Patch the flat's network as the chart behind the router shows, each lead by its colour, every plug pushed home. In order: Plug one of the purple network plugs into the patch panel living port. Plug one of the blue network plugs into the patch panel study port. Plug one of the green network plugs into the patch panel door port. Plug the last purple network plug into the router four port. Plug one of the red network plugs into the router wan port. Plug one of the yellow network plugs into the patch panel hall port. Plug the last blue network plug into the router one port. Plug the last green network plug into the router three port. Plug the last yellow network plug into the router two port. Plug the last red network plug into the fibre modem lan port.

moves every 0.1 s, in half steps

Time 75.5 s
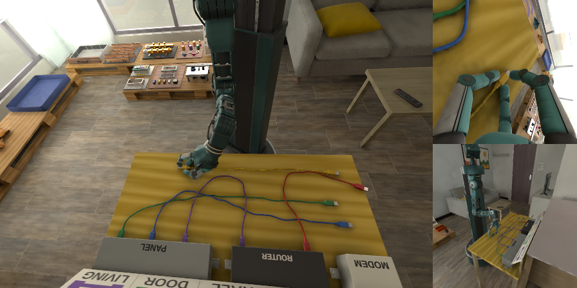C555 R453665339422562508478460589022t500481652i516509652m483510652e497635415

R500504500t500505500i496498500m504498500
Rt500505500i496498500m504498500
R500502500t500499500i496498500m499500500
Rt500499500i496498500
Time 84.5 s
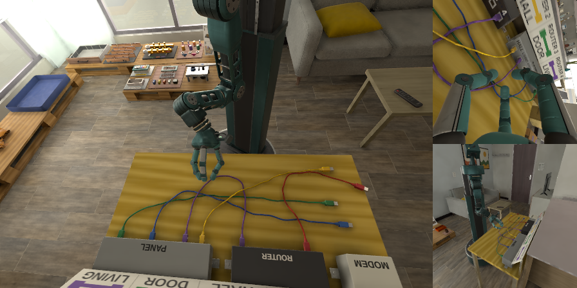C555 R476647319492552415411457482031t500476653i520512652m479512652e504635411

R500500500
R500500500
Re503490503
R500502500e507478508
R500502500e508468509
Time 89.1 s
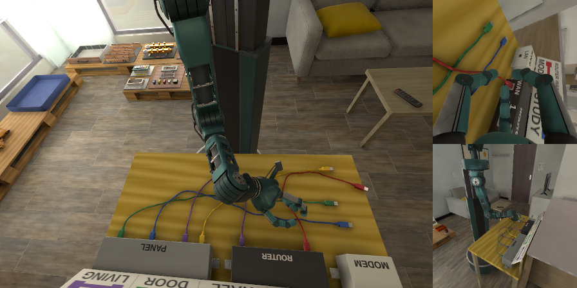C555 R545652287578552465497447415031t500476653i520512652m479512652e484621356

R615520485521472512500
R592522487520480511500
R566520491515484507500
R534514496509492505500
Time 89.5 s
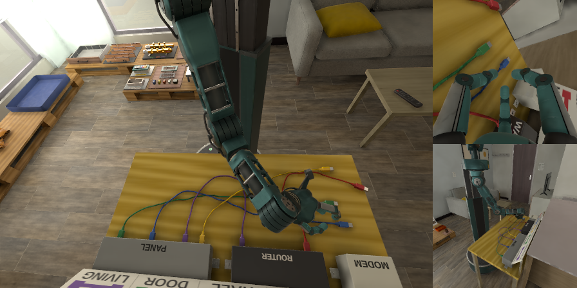C555 R565657285578561485515459410031t500476653i520512652m479512652e496612338

hold
hold
hold
hold
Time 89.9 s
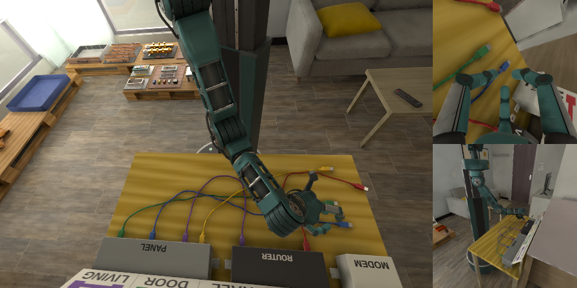C555 R567657284578562487516461410031t500476653i520512652m479512652e497611336

hold
hold
R500502497
hold
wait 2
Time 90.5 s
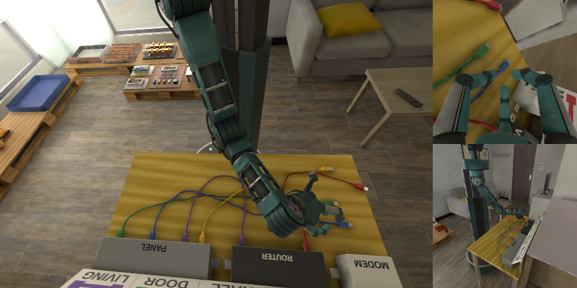C555 R567658284578562487516461410031t500476653i520512652m479512652e497610336

R521502499
R542506495500498500500
R555514493
R550524492500498500500
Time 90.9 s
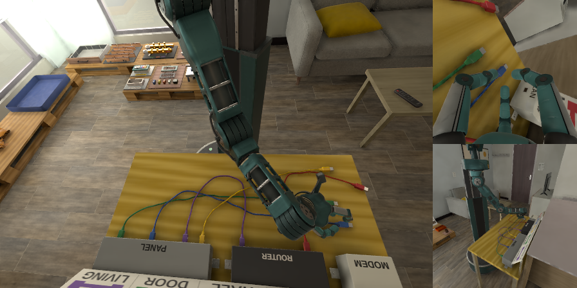C555 R574659283578562488517461410031t500476653i520512652m479512652e502607332

R534530496
R516530500t500504500i498499500m502499500
R504520501t500506500i496498500m504498500
Rt500506500m504498500
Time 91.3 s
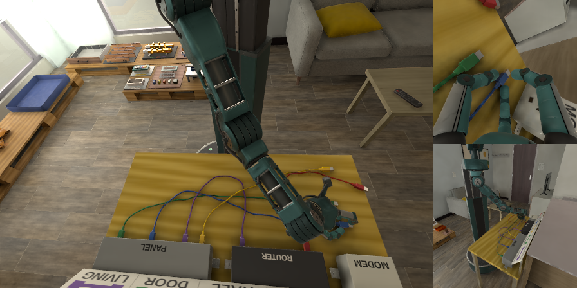C555 R579665283578562488517461410026t500480653i519511652m480511652e506603329

R501502498t500506500i496498500m504497500
R500504500t500506500i496498500m504497500
Rt500506500i496498500m504497500
R499502502t500500499i496498500m500500499
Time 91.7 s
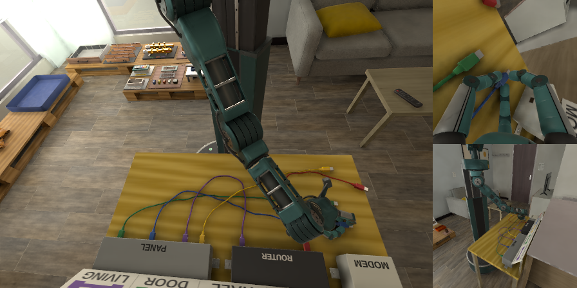C555 R579666282578561488517460410016t500486653i514508652m484509653e506602328

Ri496498500m500500499
R500502500i496498500
Ri496498500
Ri496498500
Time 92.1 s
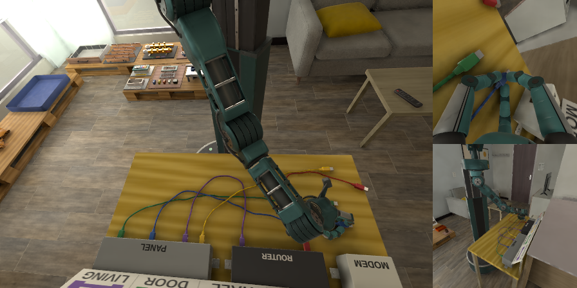C555 R579666282578561488517460410014t500484652i510506652m484509652e506602328

Ri496498500
Ri496497500
Ri499499499
Rt500505498i494497496m506496497
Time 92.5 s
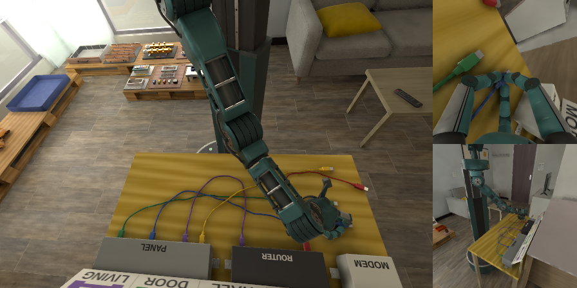C555 R579666282578562488517460410011t500484652i506503652m484509652e506602328

Rt500509495i490494492m512493494
Rt500511494i488493491m515492492
Rt500507497i494497497m509495496
Rt500507497i494497497m510494495
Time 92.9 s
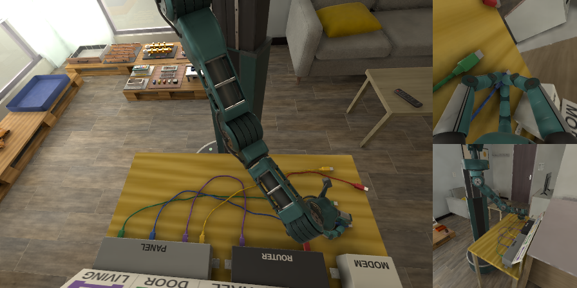C555 R579666282578561488517460410006t500486651i503501649m485508651e506602328

Rt500508496i494496496m511493494
R498498499t500511495i492495495m513492493
R496474499500508500500
R492446501500520500500
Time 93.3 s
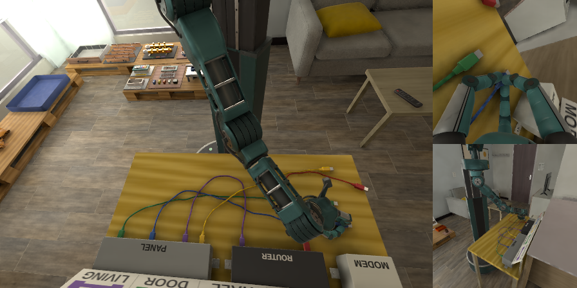C555 R578664282578562486515461409005t500486652i502501649m485508651e505604330

R482438506500536497500m513492492
R471444510498548496500
R463458511497556495500
R458468507497558495500
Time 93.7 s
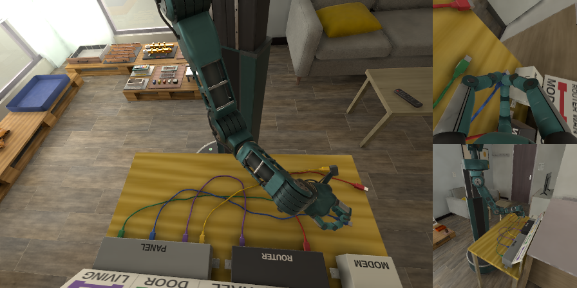C555 R573653283570560462486460410005t500486652i502501649m486508651e497616346

R454478506498558493500
R451484507497558495500
R445492507495560496500i494496496m513491493
R442496505495558496500m513491493
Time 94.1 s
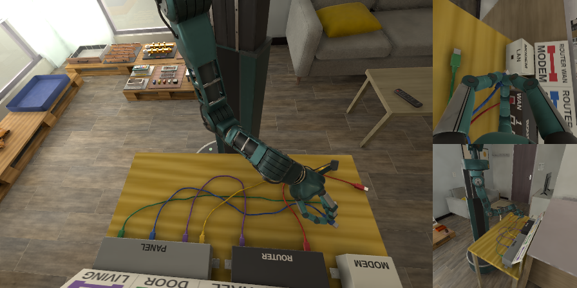C555 R562649284550557435449459425005t500486652i502501649m486508651e488622362

R441502504495558496500m513491493
R440506501495558496500m513491493
R437512495496560499500m513491493
R435516491496558499500m513491492
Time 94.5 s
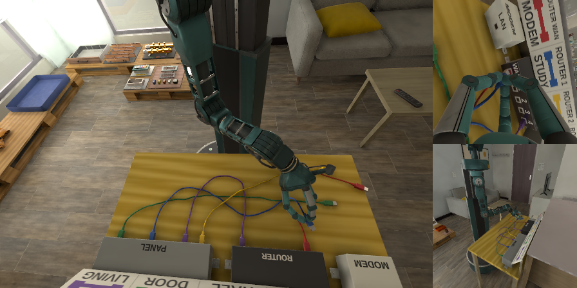C555 R548650284519554418422458454005t500486652i502501649m486508652e482624373

R440522485496552499500m513490492
R446528477496546499500m513490492
R458534469497528500500m512490492
R474534466m512490492
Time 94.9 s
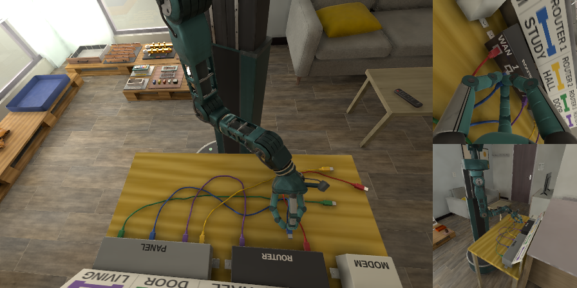C555 R536655279493552415411458481005t500486652i502501649m486508651e481624375

R486522476500502500500i494497496m512490492
Rm512490492
Rm512490492
Rm512490492
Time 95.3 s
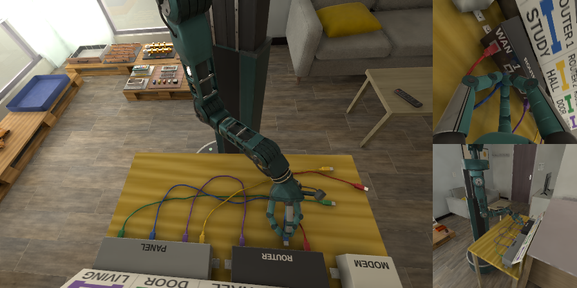C555 R534658276493552415411458482005t500486652i502501649m486508651e482624374

R500500500t499511494m512490492
Rm512490492
R499502494t499511494m512489492
R499504489500500503500t499511494m512489492
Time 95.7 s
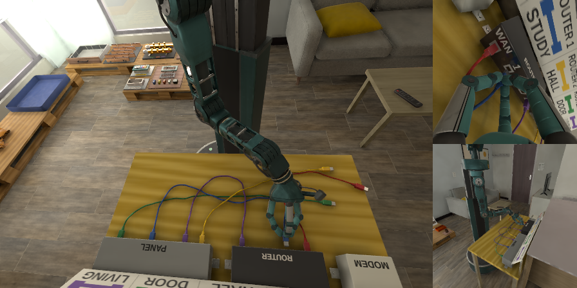C555 R534658275493552415411457482005t500486652i502501649m486508651e482624373

R498506486t499511494i495497497m512489492
R497506487t499511494m512489492
R498504490t499511494m512489492
R498504490t499511494m512489492
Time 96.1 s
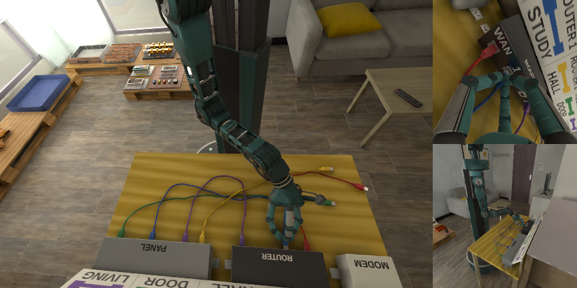C555 R534660273492552415412456482005t500486651i502501649m486508651e483624372

R498502490t499511494m512489492
R499500492t499511494i496497497m512489492
R499500492t499511494i495497497m512489492
Rt499511494m512489492
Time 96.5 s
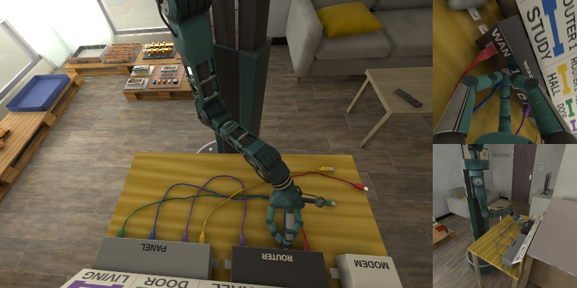C555 R534660271492552415412456482005t500486651i502501649m486508651e484623371

R501500496t499511494m512488492
R500500497t499511494i496497497m512488492
Rt499511494m512488492
Rm512488492
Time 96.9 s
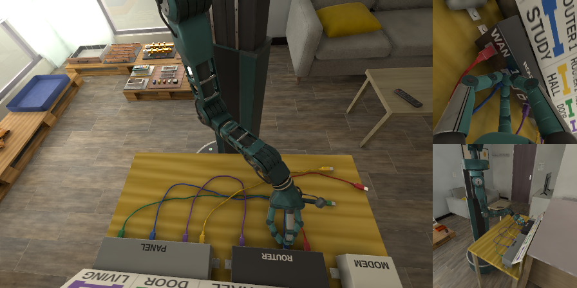C555 R533660271492552415412456482005t500486651i502501649m486508651e484623370

Ri496497498m512488492
R501500496t499515492i491494494m516485488
R500500490t499516491i490493493m518485487
R498500486t499516491m518484487
R500500484t499516491m518485487
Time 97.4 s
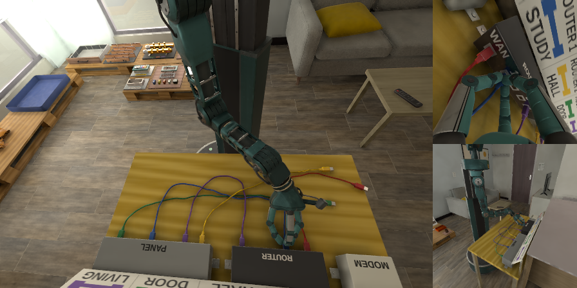C555 R533659270492552415412456482004t500487651i502501649m486508651e484623370

R500502484t499516491m518484487
R498502483t499516491m518484487
Rt499516491i491494494m518484487
Rt499516491m518484487
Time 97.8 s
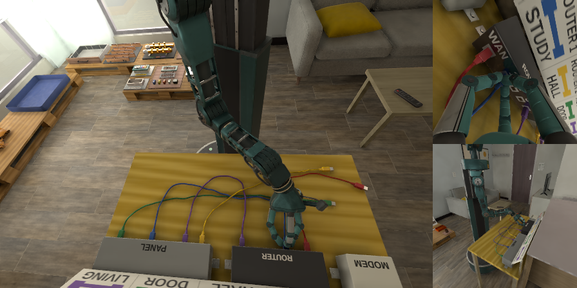C555 R533659269492552415412457482004t500487651i501501649m486508651e485623369

Rt499516491m518484487
Rt499516491m518484487
Rt499516491i492495495m518484487
R499502489t499516491i492495495m518484487
R500502500t499516491i492495495m518484487
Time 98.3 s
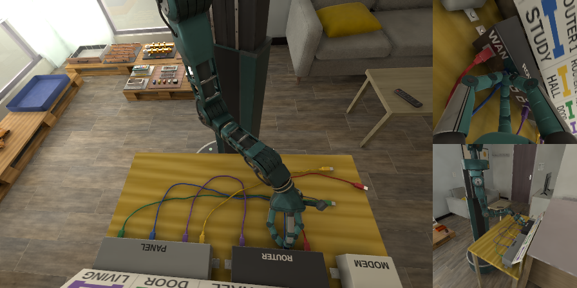C555 R533659269492552415412456482004t500487651i501501649m486508651e485623369

R499500504t499517491i492495495m518484487
R499500504t499517491i491494494m518484487
R500500500t499517491i491494494m518484487
R499500492t499517491i491494494m518484487
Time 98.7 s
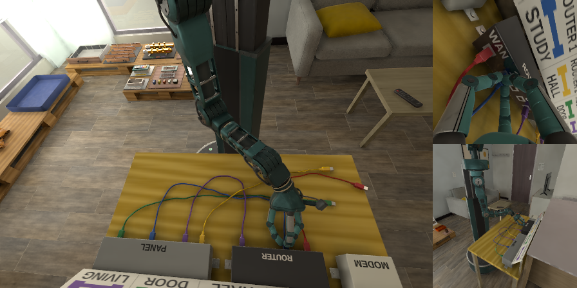C555 R533659270492552415412456482004t500487651i502501649m486508651e484623370

R498500490t499509496i496497497m509491494
R498502496t500500499i501500500m501500500
R500502500t500499500i501501500m499500500
R501500506t500499500i502501500m499501500
